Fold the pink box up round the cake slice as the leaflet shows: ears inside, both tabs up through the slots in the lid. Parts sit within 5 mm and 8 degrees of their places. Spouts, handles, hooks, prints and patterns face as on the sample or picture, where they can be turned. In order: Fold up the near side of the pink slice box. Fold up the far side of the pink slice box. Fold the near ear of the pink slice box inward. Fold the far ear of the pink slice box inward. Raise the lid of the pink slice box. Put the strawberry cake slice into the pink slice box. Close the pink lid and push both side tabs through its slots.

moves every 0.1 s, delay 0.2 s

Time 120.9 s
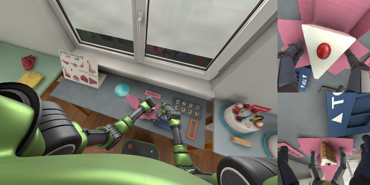C561 R543733330458589518460500408126t500402630i512596632m488597632e555657221 L521734338499599490514510599107t500564647i512439648m488440648e461656267

L494462501500496500500t500505497i500494498m500493498
L488464503500491500500
L482466506500486500500i500494499
L477467509500482500500
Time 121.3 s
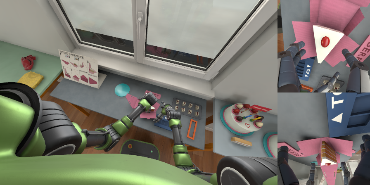C561 R543733330458589518460500408126t500402630i512596632m488597632e556657221 L520721339499600490511510599103t500561647i512441647m488441648e459657265

L475468510499480500500t500501500
L473469510499479500500m500499500
L473471510499478500500
L473473510499478500500
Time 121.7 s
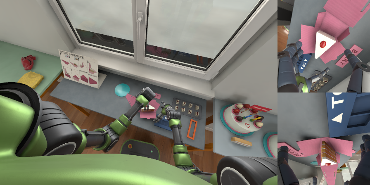C561 R543733330458589518460500408126t500402630i512596632m488597632e556657221 L513709342502599490490510599112t500565645i512436647m488437646e457657265

L472476510499478500500
L471480509498479499500
L471485509497479499500
L470488508497479498500
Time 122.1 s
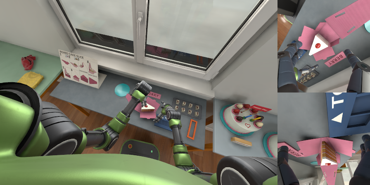C561 R543733330458589518460500408126t500402630i512596632m488597632e556657221 L504700346505599490464512593112t500565645i512436647m488436646e457657266

L470490508496479498500
L469491508496479498500
L470491508496479497500
L469492508496479497500
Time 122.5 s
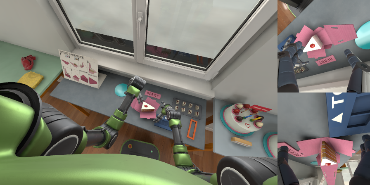C561 R543733330458589518460500408126t500402630i512596632m488597632e556657221 L493696349511599487442517580112t500565645i512436647m488436646e456656268

L468493508496480497500
L467496509496481496500
L466501511496483495500
L464506511495485493500
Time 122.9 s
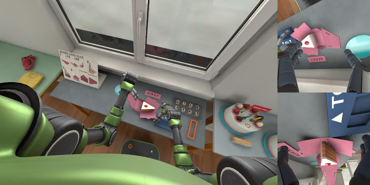C561 R543733330458589518460500408126t500402630i512596632m488597632e556657221 L483694352518597486425523562112t500565645i512436647m488436646e455656270

L462510512495487492500
L460513512495488491500
L459515513495489490500
L460516513495490490500
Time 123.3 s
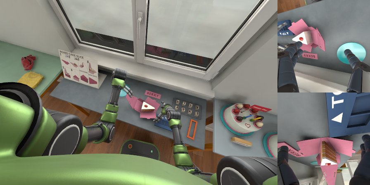C561 R543733330458589518460500408126t500402630i512596632m488597632e556657221 L471696356529594484418533546112t500565645i512436647m488436646e453656273

L465517511495491489500
L472519508495492489500
L484521504495494488500
L495523500495496487500
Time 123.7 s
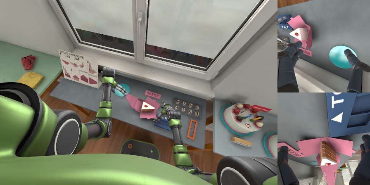C561 R543733330458589518460500408126t500402630i512596632m488597632e556657221 L458702361543588483418547534112t500565645i512436647m488436646e449655278

L505525497495498486500
L511526495495499486500
L515528494495500486500
L516528494495500486500
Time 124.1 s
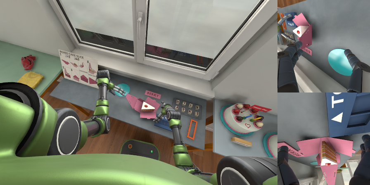C561 R543733329458589518460500408126t500402630i512596632m488597632e556657221 L457710361558579479426561527112t500565645i512436647m488436646e446654282

L516527494496500486500
L514525494496499487500
L511519494497499489500
L508513496498500493500
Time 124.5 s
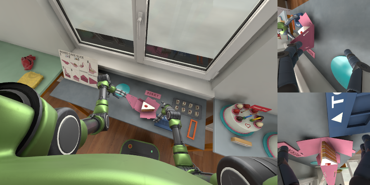C561 R543733329458589518460500408126t500402630i512596632m488597632e556657221 L462719359570566474437575522112t500565645i512436647m488436646e445653285

L505507497499500496500
hold
hold
hold
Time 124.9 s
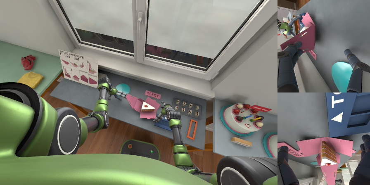C561 R543733329458589518460500408126t500402630i512596632m488597632e556657221 L465724358576559473444581520112t500565645i512436647m488436646e444652287

R500499500498500501500
R500498500495499502500
R499498502490498504500
R498497502485497505500
R498496503481496506500
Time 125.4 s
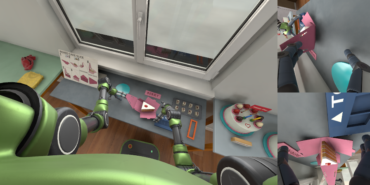C561 R543733330458589516461497408126t500402630i512596632m488597632e556657222 L465724358576559473444581520112t500565645i512436647m488436646e444652288

R497496503480495506500
R497497502481495506500
R497498499485496505500
R496497496
